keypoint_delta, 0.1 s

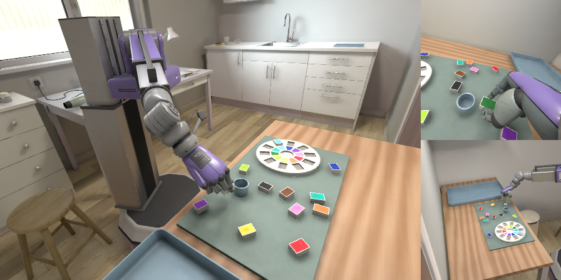R 18 375 434, 33 91 24, 59 0 -81, 3, tips 15 30 122, 16 64 122, 7 32 70, -8 28 65, -17 31 56. Base. Camera 1245, -3 48 88, 100 6 0

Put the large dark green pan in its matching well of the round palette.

R502498503503501496497501503t501512496i502488497m500500500r500500498l500500501 B500500500
